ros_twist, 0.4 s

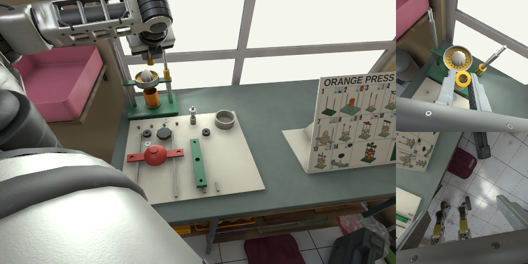R 505 -212 407, 0 0 -100, 0 -100 0, 110. L 412 525 282, 27 65 -71, 92 -39 0, 21. Base. Head 41 48. Camera 99 52 539, 50 44 -74, 66 -75 0

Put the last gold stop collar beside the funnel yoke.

right_twist: {linear: {x: 0.000, y: 0.000, z: 0.000}, angular: {x: 0.00, y: 0.00, z: 0.00}}
right_gripper: {position: 0.110}
left_twist: {linear: {x: -0.032, y: 0.213, z: 0.102}, angular: {x: 0.01, y: 0.01, z: 0.60}}
left_gripper: {position: 0.000}
cmd_vel: {linear: {x: 0.000, y: 0.000}, angular: {z: 0.000}}
head: {pan: 0.00, tilt: 0.00}
